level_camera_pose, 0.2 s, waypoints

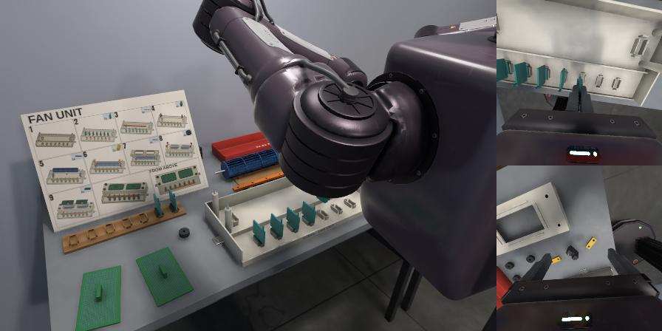R 459 439 892, 0 100 0, 29 0 -96, 110. L 195 478 701, -1 100 -1, 83 1 56, 3. Base. Camera 569, 0 51 86, 100 -1 0
R615610473500600500529500404110 L549620425499600499583501556003 B500500500

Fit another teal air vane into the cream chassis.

L551626425500600500586500550000
